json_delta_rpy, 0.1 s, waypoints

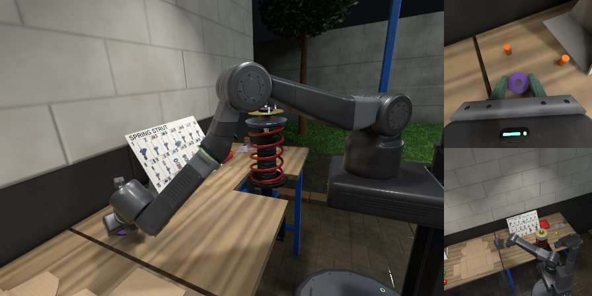R 718 428 16, 67 -24 -70, -33 -94 0, 46. Base. Camera 165 751 418, 47 -83 -30, -88 -47 -8

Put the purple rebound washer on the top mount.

{"arm": {"position": {"x": -15.2, "y": -18.5, "z": 50.3}, "rotation": {"roll": 0.1, "pitch": 0.3, "yaw": 0.0}, "grip": 0.33}, "base": {"forward": -0.2, "left": -0.3, "turn_left": 0.0}}
